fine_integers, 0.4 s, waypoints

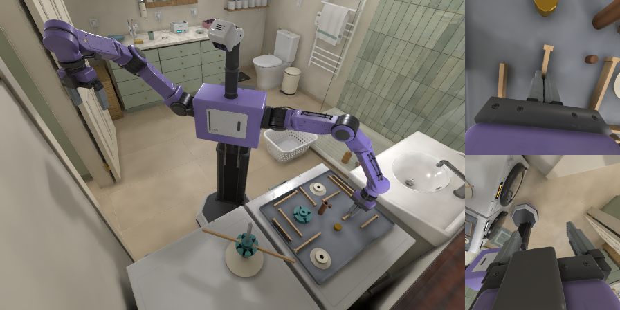R 431 -413 581, 0 0 -100, 0 -100 0, 94. L 260 692 25, 21 -22 -95, -73 -69 0, 7. Base. Camera 996 195 1022, -70 -13 -70, -22 98 4
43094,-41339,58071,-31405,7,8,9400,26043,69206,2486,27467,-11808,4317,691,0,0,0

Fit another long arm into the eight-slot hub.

43090,-41383,58064,-31398,-2,7,9400,26539,69092,6740,27248,-12218,4290,0,0,0,0
